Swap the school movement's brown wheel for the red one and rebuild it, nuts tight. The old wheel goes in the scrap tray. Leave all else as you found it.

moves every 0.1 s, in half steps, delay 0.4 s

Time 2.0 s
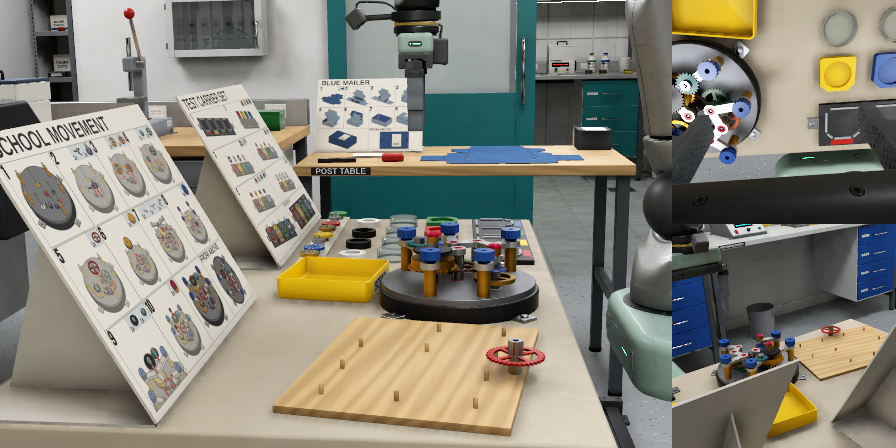C511 R527529583500600500510500599110e615471607

hold
B500505500
B500518500
B501533499
B501545499
B500549499
B501545500
B501534500
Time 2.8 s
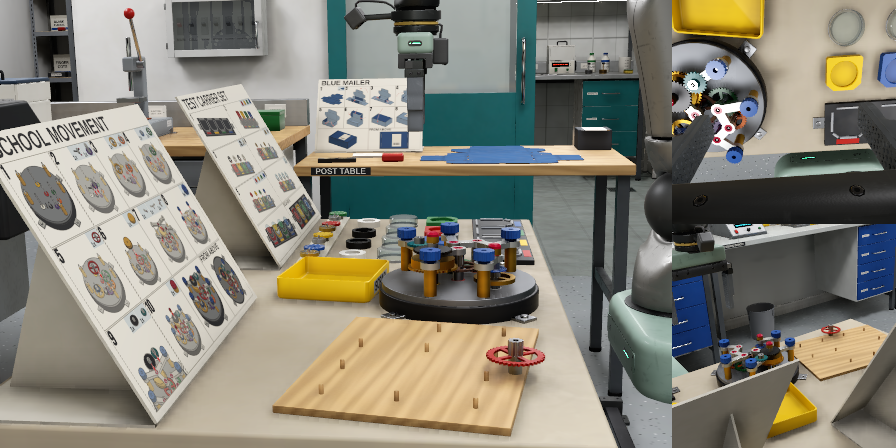C511 R527529581500600500510500599110e614471604

B500517500
hold
hold
hold
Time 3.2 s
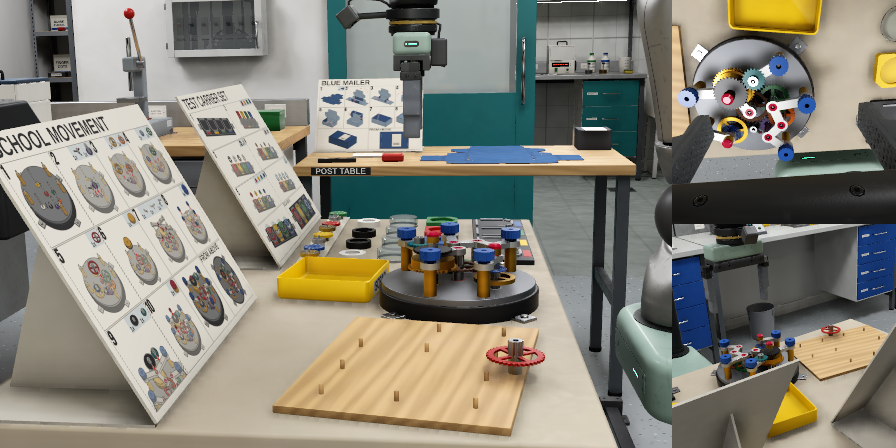C511 R525529560500600500510500599110e612471584

hold
hold
R516504495
R536508487
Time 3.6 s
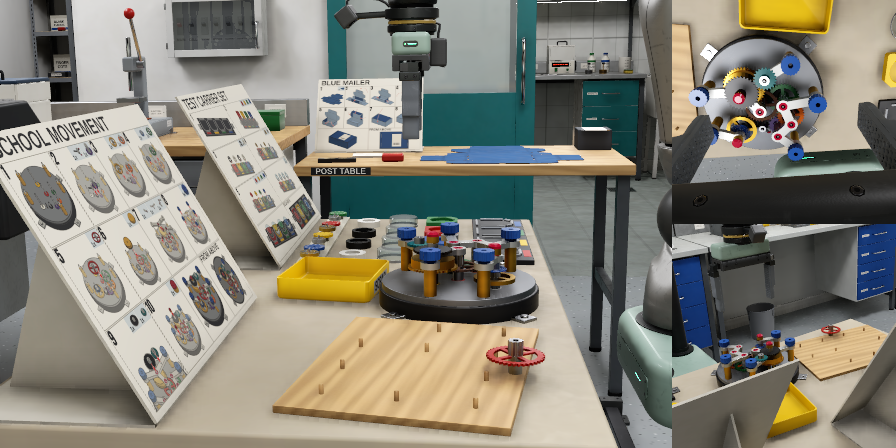C511 R524529556500600500510500599110e611471580

R563512478
R582516472
R587518470
R579518473
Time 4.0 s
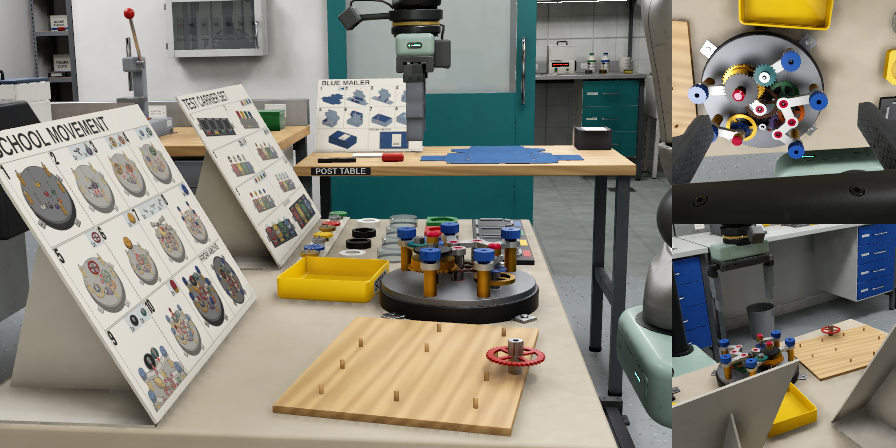C511 R527530556500600500511500599110e613471580

R560512479
R539506486
R516504495
R505502498
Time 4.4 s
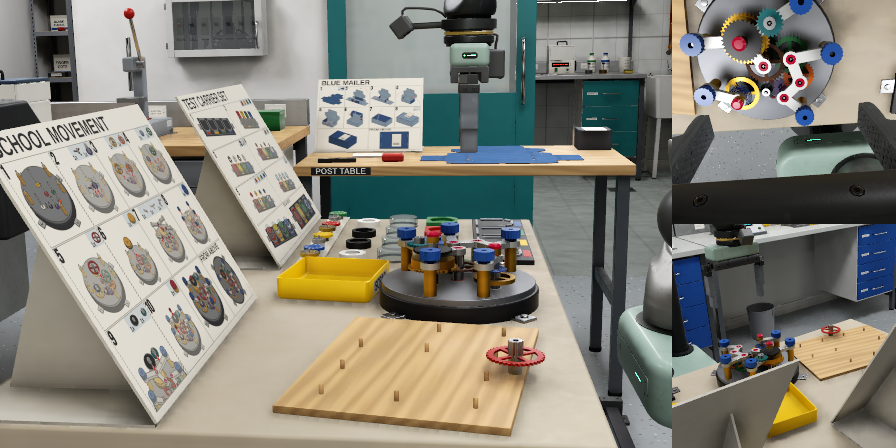C511 R544534550500600500510500599110e626469582

hold
hold
R486500497500500500460
R471504492500500500460
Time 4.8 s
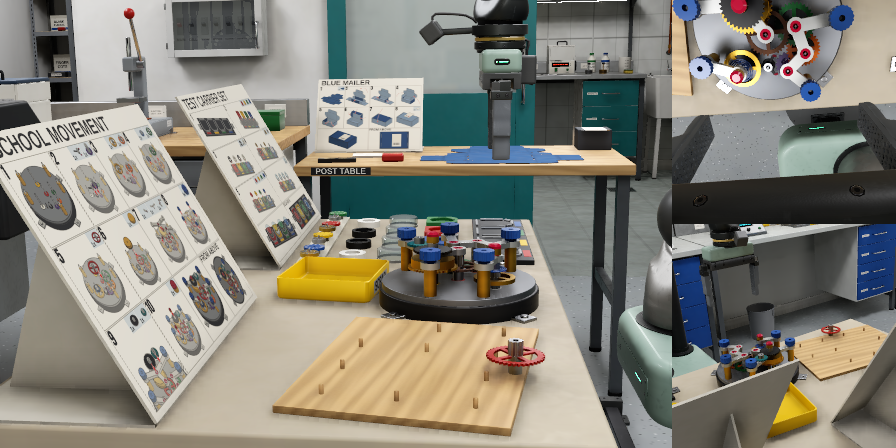C511 R551535547500600500510500599110e634469584

R452516484500500500460
R438528480500500500460
R433548477500500500465
R435566478
R451574482
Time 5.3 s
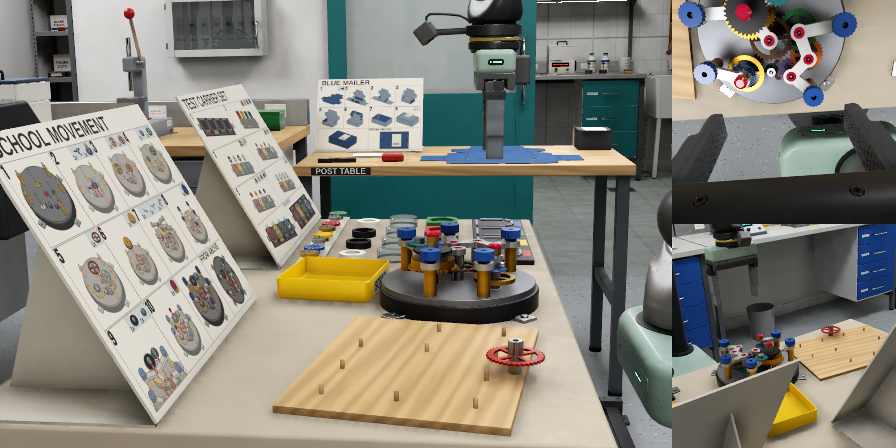C511 R548535546500600500510500599074e631469583

R468574488
R483562494
R492544498
R498528499
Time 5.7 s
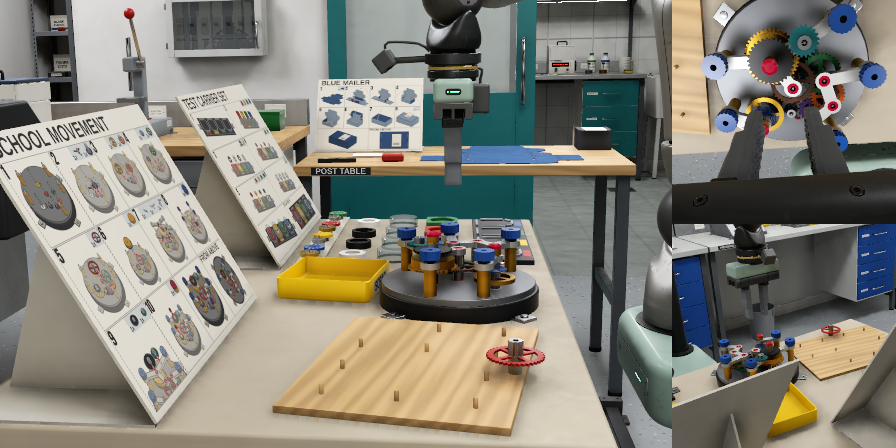C511 R536543542500600500511500599030e615471578

R500516500
R500510500
R502506501
hold
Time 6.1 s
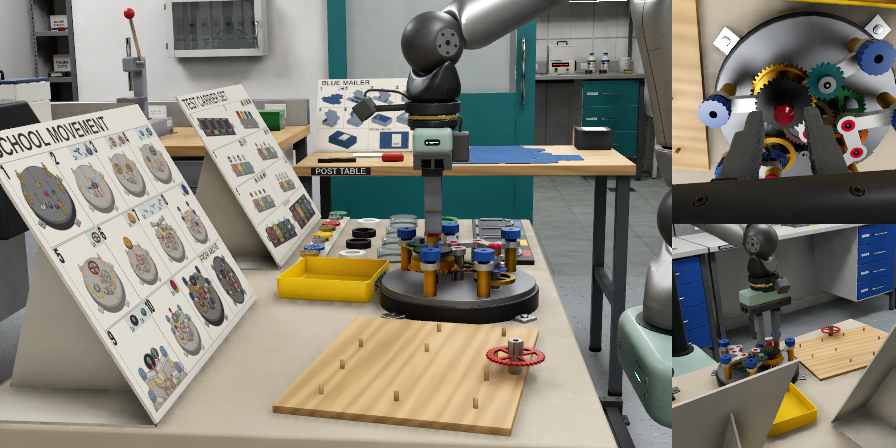C511 R529558540500600500510500599030e607472576

hold
R500500500500500500470
hold
hold
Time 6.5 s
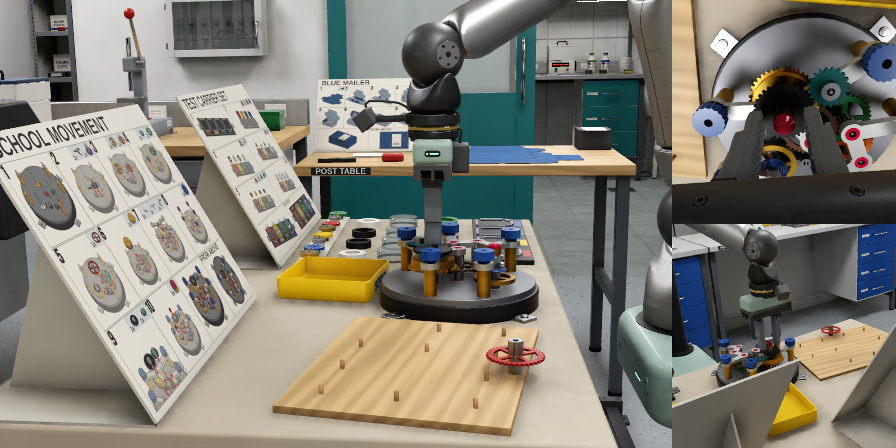C511 R529562540500600500510500599030e607473576

hold
hold
hold
R500486500
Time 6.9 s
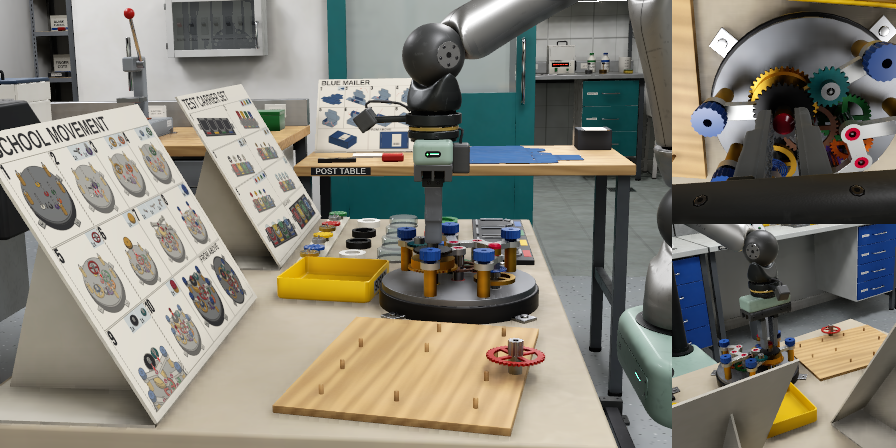C511 R529562540500600500510500599015e607473576

R502470496
R508462480
R515468458
R525478434
R530494419
R532516411
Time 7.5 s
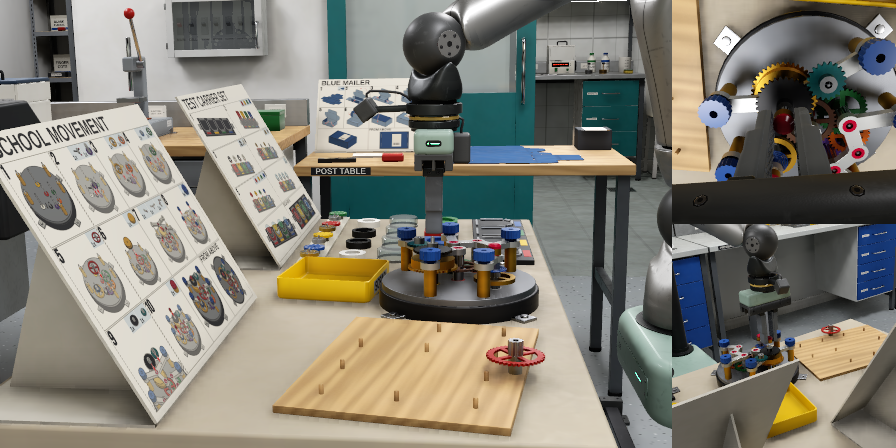C511 R530557539500600500511500599015e608472576

R531536417
R528560429
R521576446
R514578464
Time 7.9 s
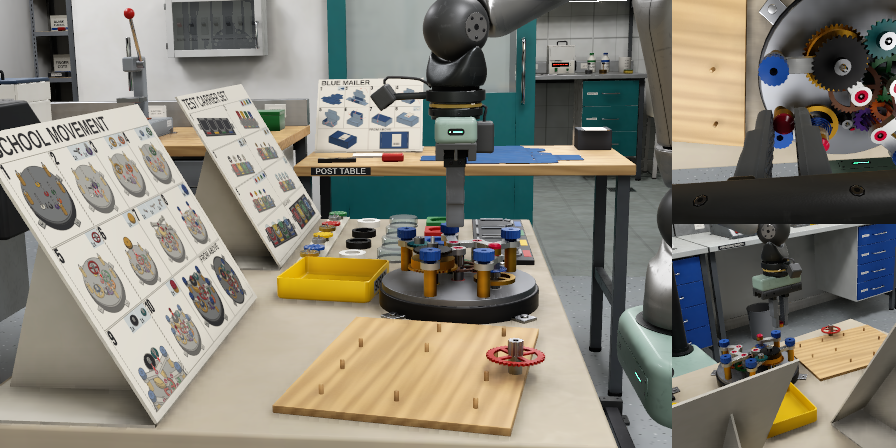C511 R535554524500600500510500599015e608472574

R508574480
R503558490
R502540496
R502522501
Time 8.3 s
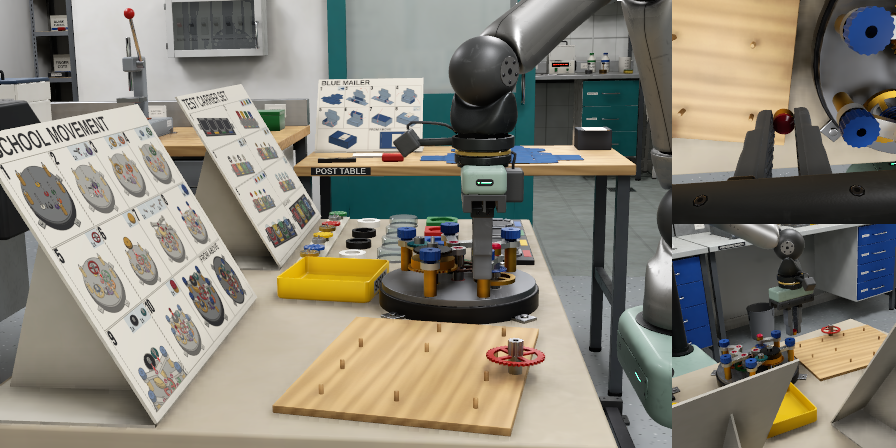C511 R541566511500600500511500599015e603475568

R500514500
hold
hold
hold
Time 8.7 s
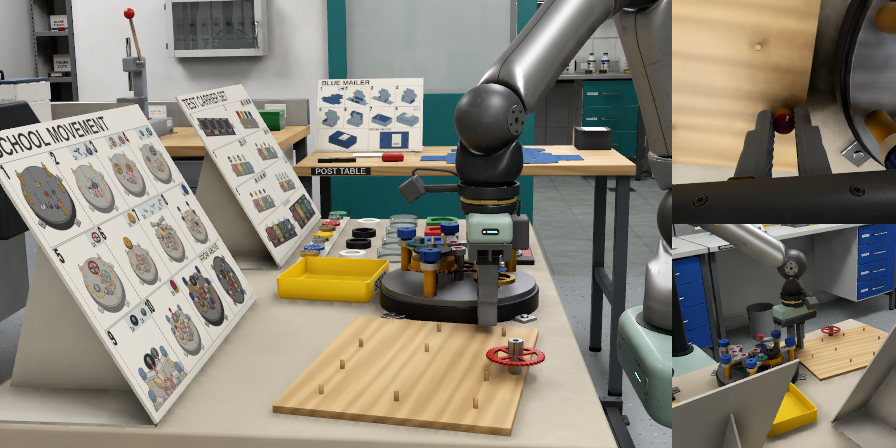C511 R542579508500600500510500599015e598477564

R500500500500500500515
hold
hold
hold
R500492500
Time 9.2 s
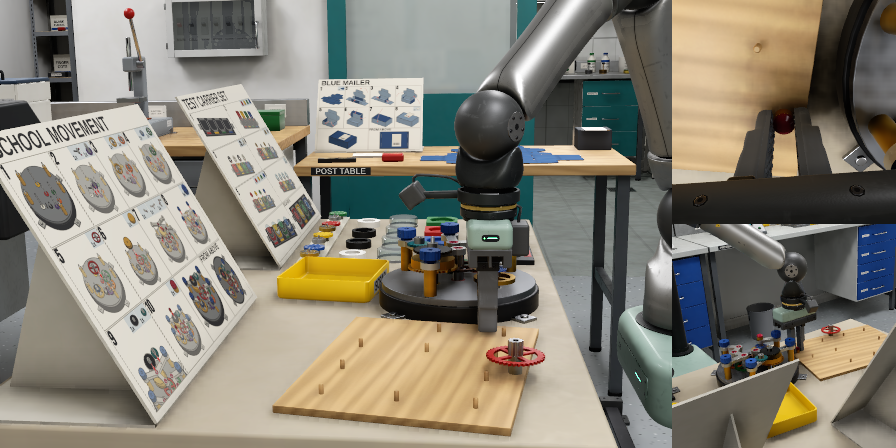C511 R542581508500600500510500599015e597478564

R500476500
R500454500
R500434500
R498424508
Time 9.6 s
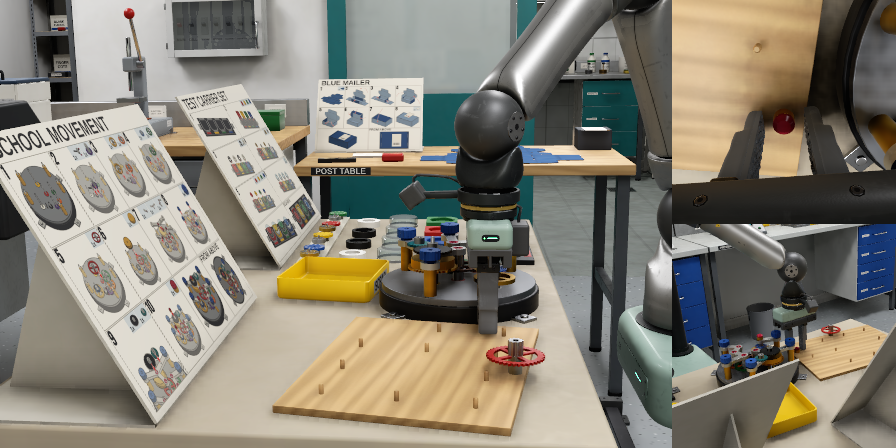C511 R542581508500600500510500599030e597478564

R492428520
R483438541
R475452566
R468468585
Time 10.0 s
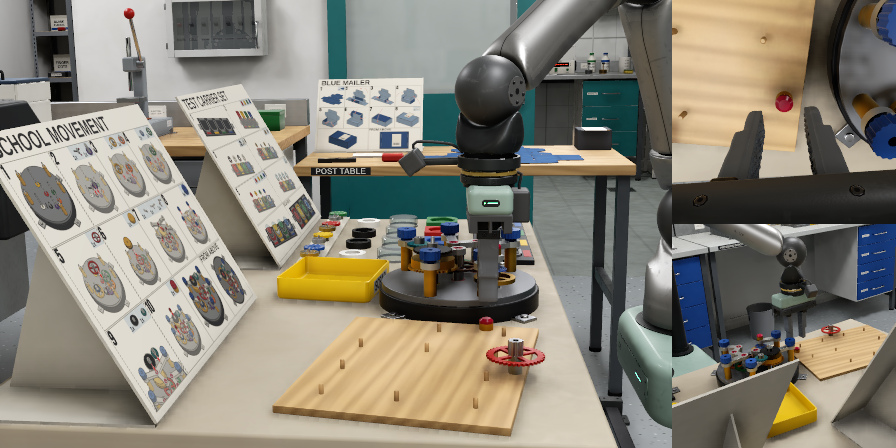C511 R542569508500600500510500599030e601476566

R464486592
R466500588
R471512579
R476524560
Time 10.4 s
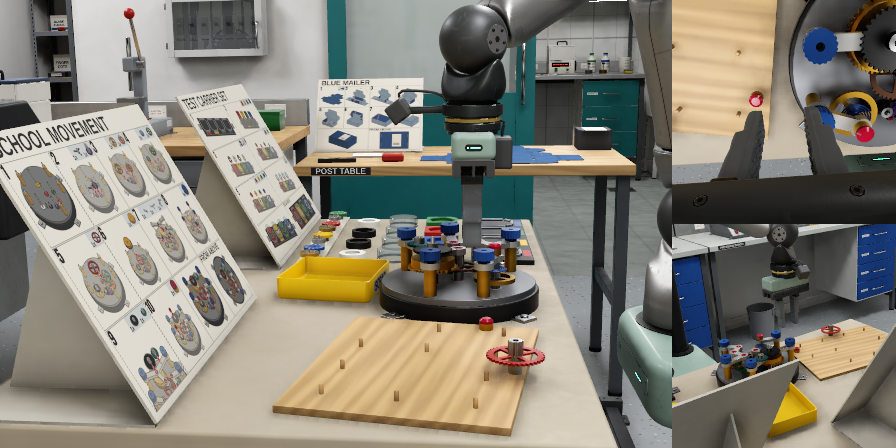C511 R537557519500600500510500599030e606473571

R488532532
R496530512
R499522502
R500512500
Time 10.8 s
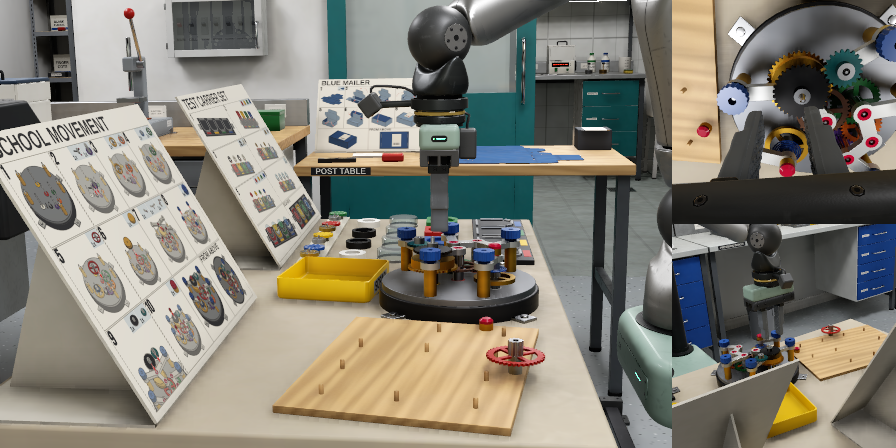C511 R530557537500600500510500599030e608472576

R500508500
hold
hold
R501500498500500500470
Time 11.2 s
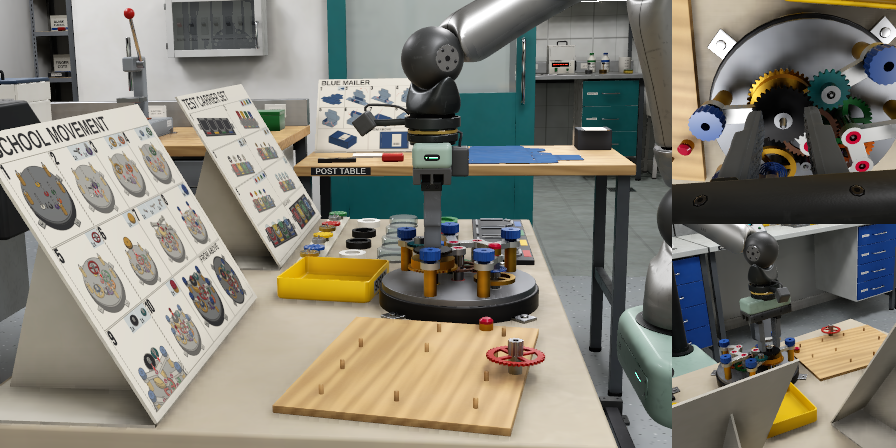C511 R529563540500600500510500599030e606473576

hold
R500500500
hold
hold
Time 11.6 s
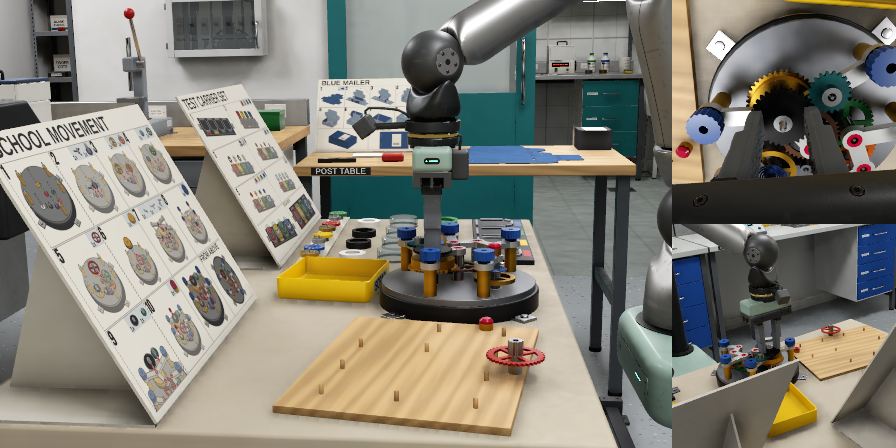C511 R529564540500600500510500599030e606473576

hold
R500482500
R500462500
R502450496
R504450488
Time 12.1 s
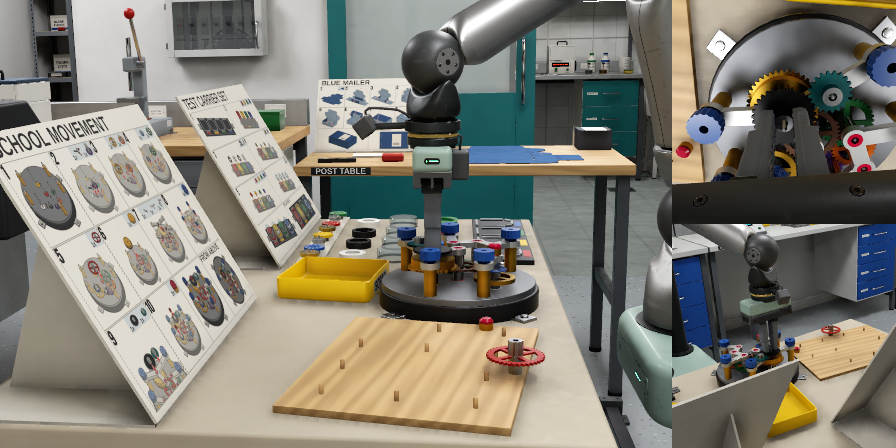C511 R529564540500600500510500599013e606473576

R512464463
R519486438
R526506414
R532520402
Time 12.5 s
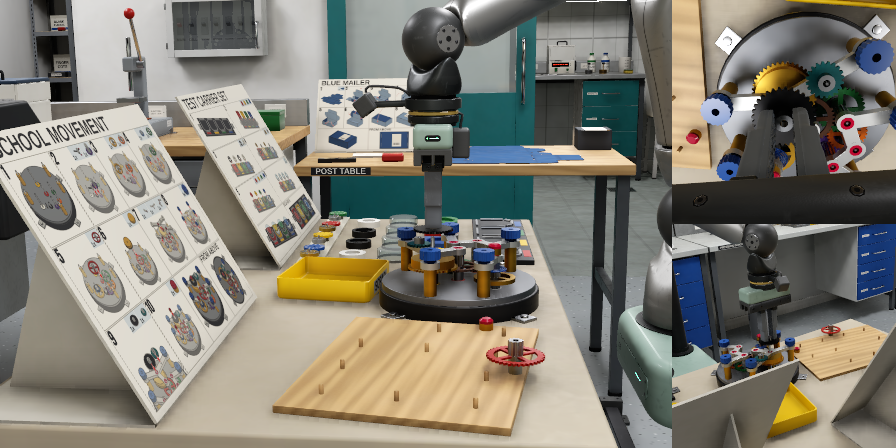C511 R529556539500600500511500599013e608472577

R533530400
R532538402
R530548405
R528556411
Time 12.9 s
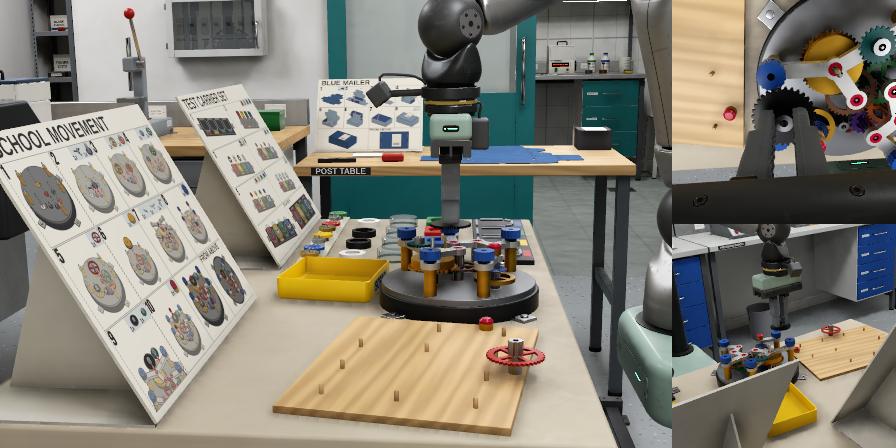C511 R534554524500600500511500599013e608473574

R522564426
R518570442
R511560465
R506544485
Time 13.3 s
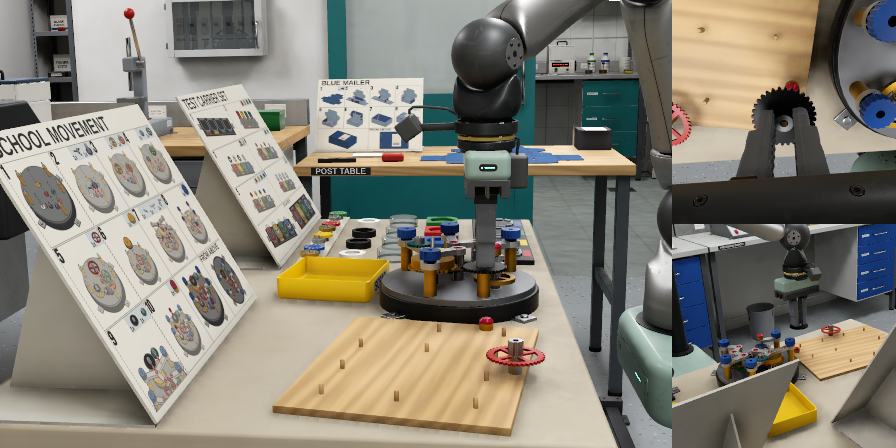C511 R541563503500600501511500599013e602475566

R502528496
R500518500
R500508500
hold
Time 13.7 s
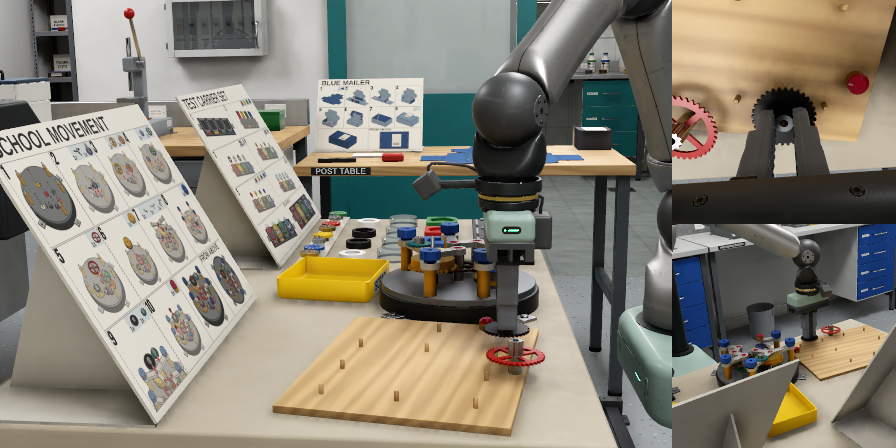C511 R545576492500600500510500599013e595480558

hold
R500500500500500500515
hold
hold
hold
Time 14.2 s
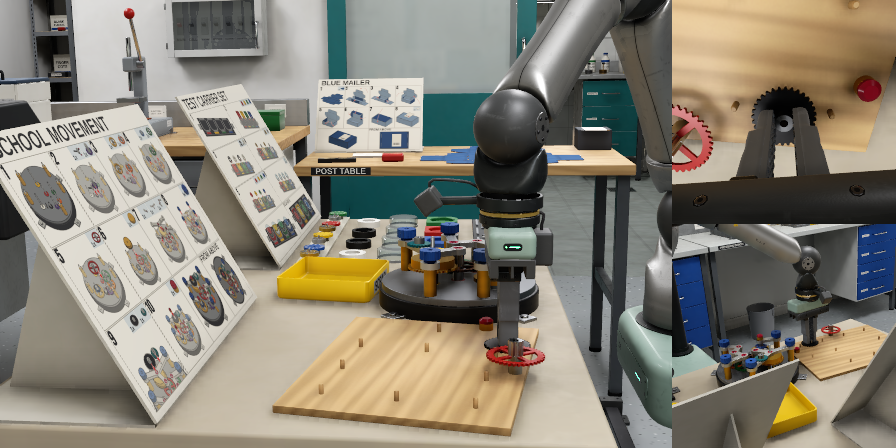C511 R545580492500600500511500599013e594481556

R500490500500504500500
R499472502500514500500
R495452511500540500506
R485434528500576500500
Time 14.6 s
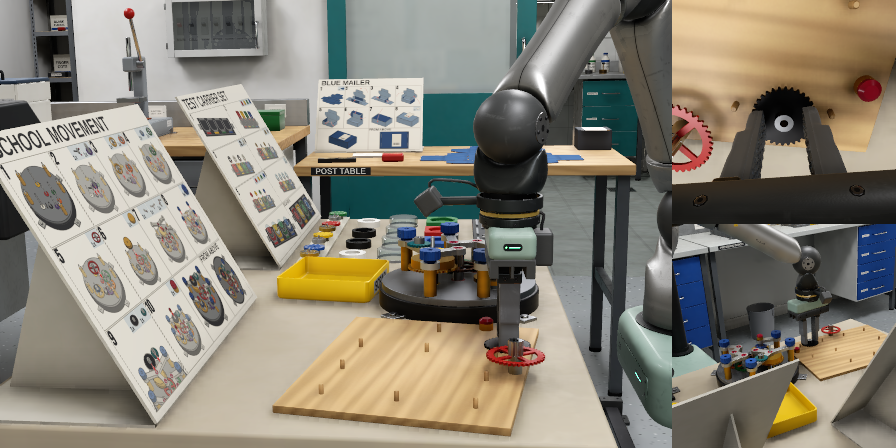C511 R545580492500600500511500599028e594481556

R474428552500598500500
R464434571500606500500
R455448583500608500500
R453462588500608500500
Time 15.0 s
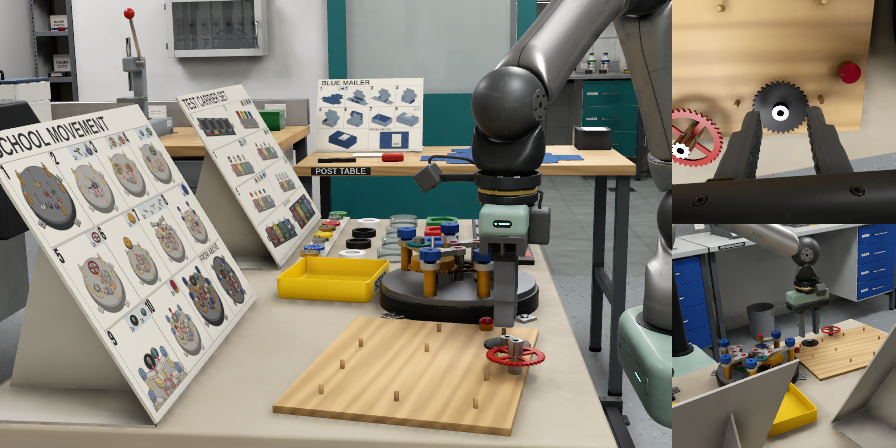C511 R544572494500600500533500594034e597480558

R454476586500608500500
R459492576501608498500
R471508557500600500500
R482524536500584500500
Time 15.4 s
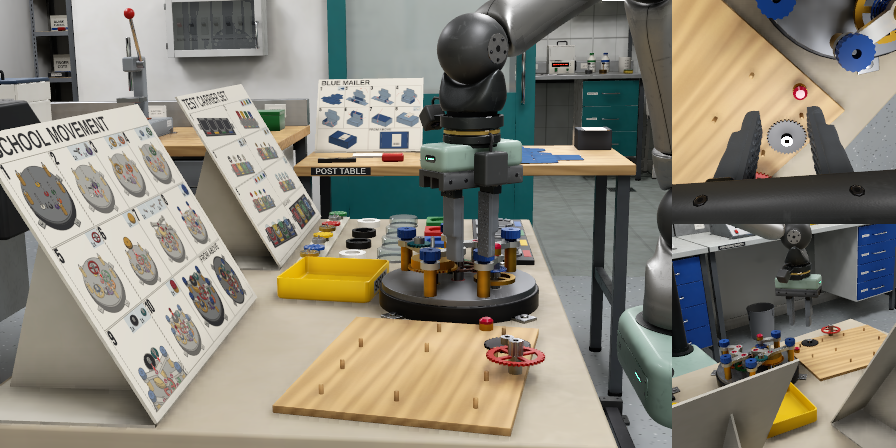C511 R536559510500600500591500541034e603476564

R492530516502556501500
R495528504502526501500
R500518500
hold
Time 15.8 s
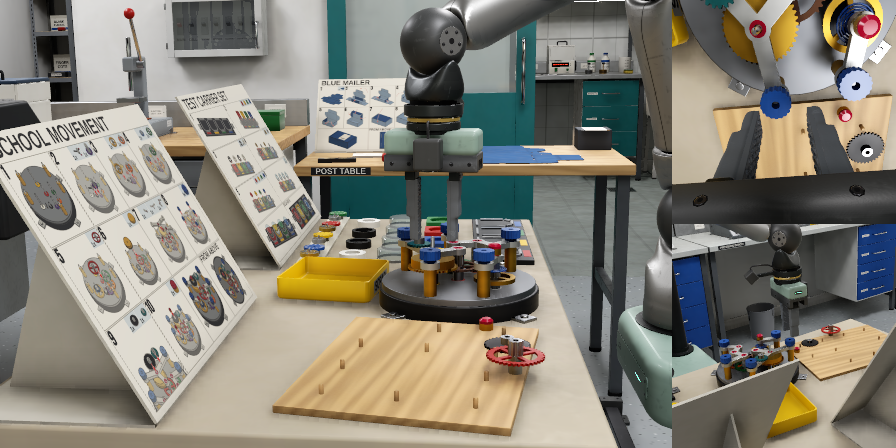C511 R528558524500600499594500465034e604475567

R501502498
hold
hold
R500500500500450500466
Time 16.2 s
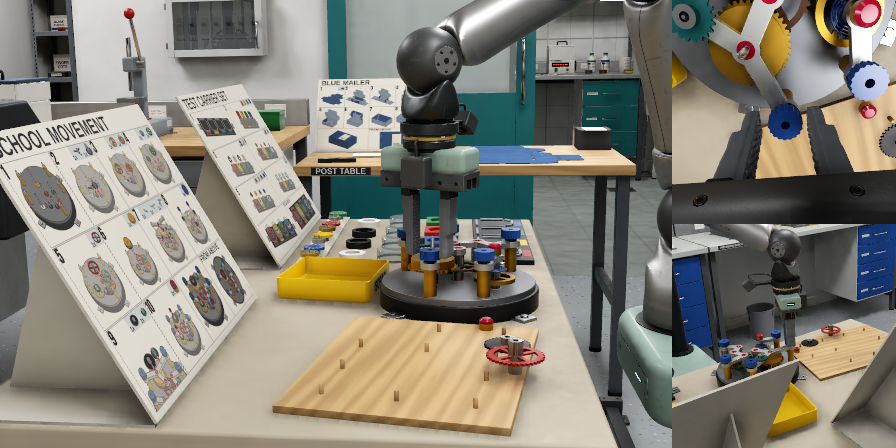C511 R527563526500600500585500448034e602475566

R500500500500400500500
R500500500500384500500
R500500500500382500500
R500500500500382500500
R500500500500382500500
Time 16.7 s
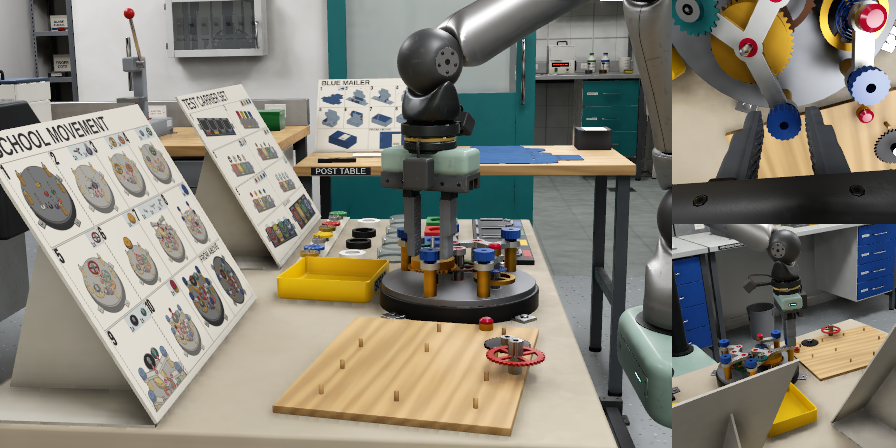C511 R527563526500600500592500462023e602475567

R500500500500384500500
R500500500500384500500
R500500500500382500500
R500500500500382500500
